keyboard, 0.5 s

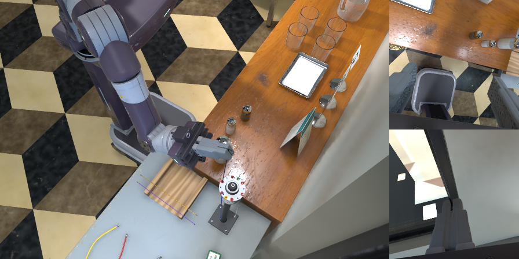R 50 617 261, 74 -53 -41, 49 0 87, 0. L 171 727 885, 12 91 -39, -49 -28 -82, 94. Base. Camera 1170, -2 89 45, 100 2 0

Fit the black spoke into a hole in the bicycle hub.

R> d1 f99 s1 x1
